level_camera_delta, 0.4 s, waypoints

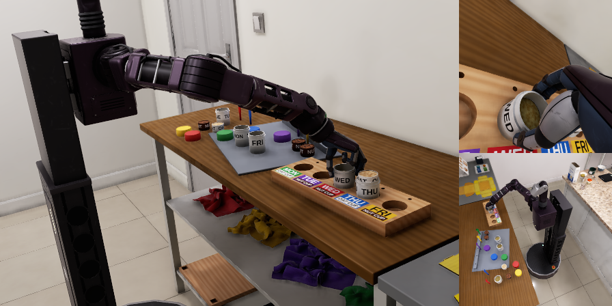R 244 482 1129, 5 100 -4, 100 -5 1, 46, tips 12 5 104, 20 64 106, 5 63 105, -8 35 47, -18 35 43. Base. Camera 549, -3 34 94, 100 9 0

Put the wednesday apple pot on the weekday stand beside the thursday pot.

R500503500500500500485t501514500i499491498m500494498r500501499l500500500
